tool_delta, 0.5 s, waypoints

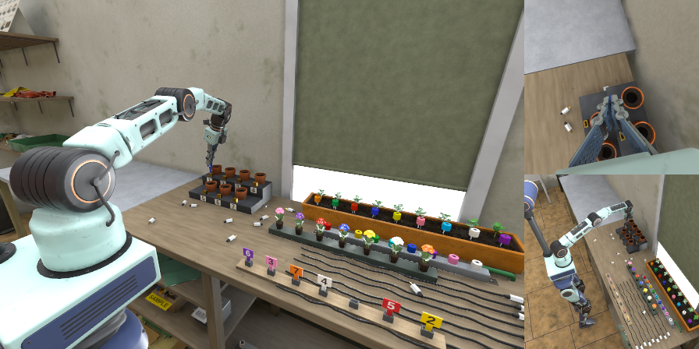R -258 350 1150, -31 91 28, 48 -10 87, 2. Base. Camera 516, 0 35 94, 100 1 0

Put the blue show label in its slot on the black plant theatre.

R493498518501500501498 B500500500
